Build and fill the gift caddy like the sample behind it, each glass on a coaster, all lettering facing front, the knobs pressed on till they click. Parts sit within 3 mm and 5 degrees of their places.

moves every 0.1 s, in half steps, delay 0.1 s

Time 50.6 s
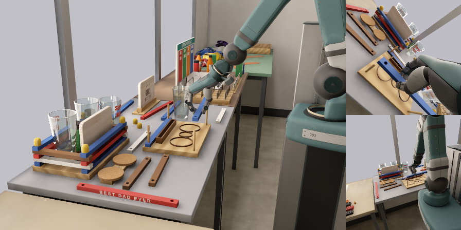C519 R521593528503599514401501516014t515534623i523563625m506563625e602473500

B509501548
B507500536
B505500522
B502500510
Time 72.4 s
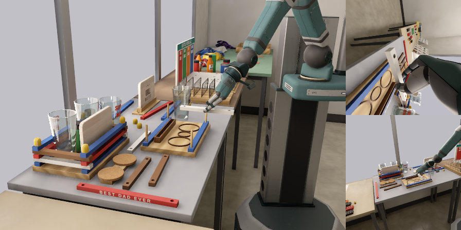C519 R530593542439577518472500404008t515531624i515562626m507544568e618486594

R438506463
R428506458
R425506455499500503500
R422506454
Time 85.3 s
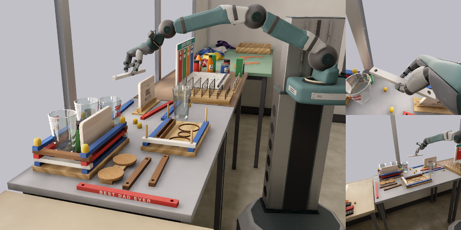C519 R455572596472587459418500557008t515530624i515562626m507544568e583515601

B553500493
B557500493
B560499493
B563499492
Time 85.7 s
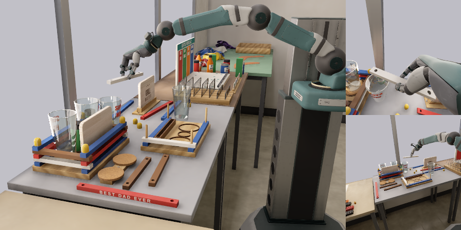C519 R453572576471587460419500559008t515530624i515562626m507544568e581515578

B567499493
B569500494
B571500493
B572499491
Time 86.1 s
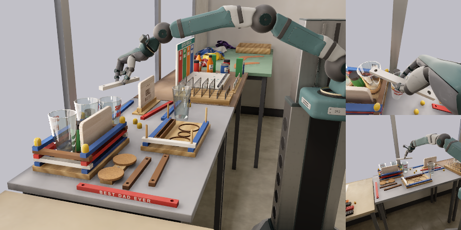C519 R451572553471587461420500560008t515530624i515562626m507544568e578515550

B573499490
B573499493
B573500493
B572499492
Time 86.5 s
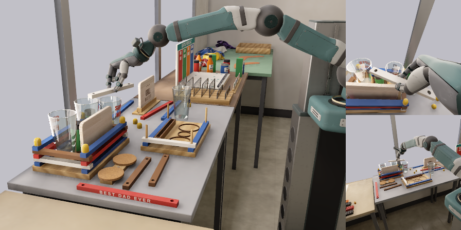C519 R447572527469587461422500562008t515530624i515562626m507544568e575515520

B570499491
B569499493
B566500494
B564500493
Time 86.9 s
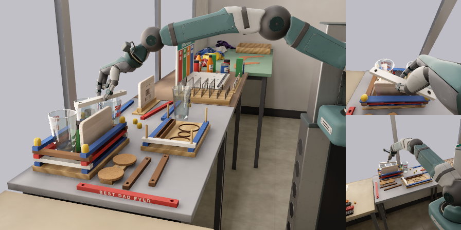C519 R443572498468587462423500564008t515530624i515562626m507544568e570515492

B560500493
B557500493
B552500493
B548500493
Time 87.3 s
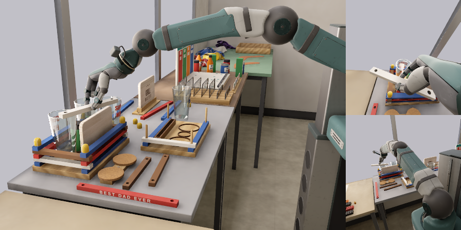C519 R439572480468587463425500566008t515530624i515562626m507544568e567515469

B543500495
B538500496
B533500496
B527500496
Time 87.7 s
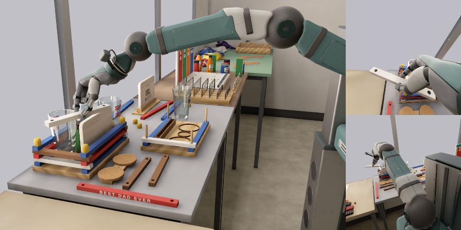C519 R436572464467587463426500567008t515530624i515562626m507544568e564515453

B521500497
B515500498
B508500499
B503500499
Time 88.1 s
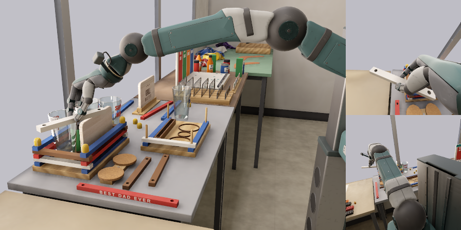C519 R435572458467587464426500567008t515530624i515562626m507544568e562515446

B503500494
B507500485
B512499474
R500500500 B516499464
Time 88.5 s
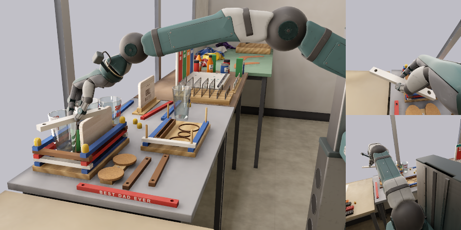C519 R435572464465587465429500571008t515530624i515562626m507544568e562515447

B520499456
R501498502500500500500 B523499449
B526498442
R501500502 B529498435
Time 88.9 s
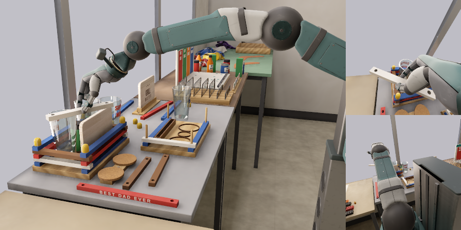C519 R438572487460587471441500581008t515530624i515562626m507544568e560515450

B532498430
B534498427
B535497423
R499500503 B535497421
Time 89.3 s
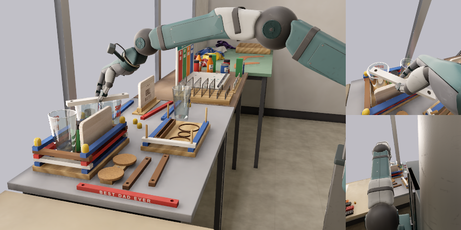C519 R447572517455587481461500592008t515530624i515562626m507544568e558515453

B536497422
R500500500 B536497423
B535497424
B533497427
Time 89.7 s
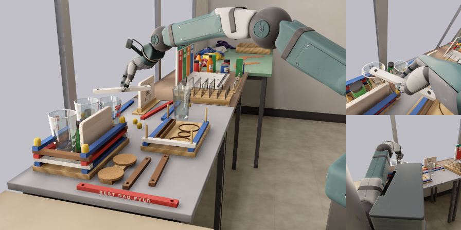C519 R464572546452587492484500599008t515530624i515562626m507544568e556516458

B531497432
B529498438
B526498445
R500500500 B522498451
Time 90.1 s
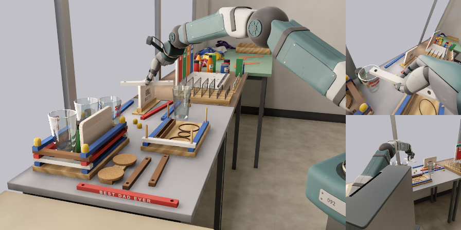C519 R480572564451587501501500600008t515530624i515562626m507544568e556516461

R500500500 B518498458
B515499468
B511499477
R499498498 B506499485
